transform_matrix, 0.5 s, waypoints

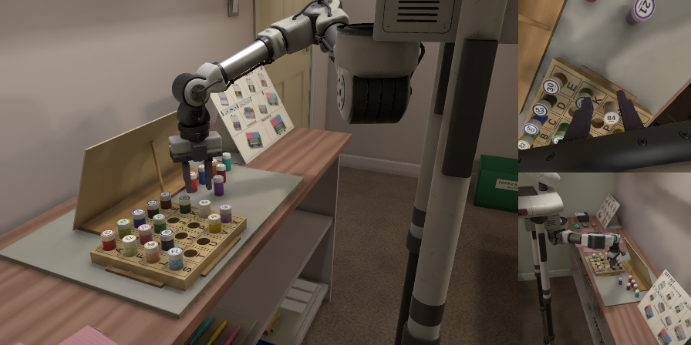R 617 -71 95, 0 0 -100, -78 -62 1, 36. Base. Camera 188 767 525, 29 -87 -39, -95 -31 -1
matrix: 0.624 -0.782 -0.005 0.617 -0.782 -0.624 -0.002 -0.071 -0.001 0.005 -1.000 0.095; gripper: 0.036
base: 0.000 0.000 0.000

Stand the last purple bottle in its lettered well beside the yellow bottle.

matrix: 0.623 -0.782 -0.005 0.624 -0.782 -0.623 -0.006 -0.198 0.002 0.008 -1.000 0.085
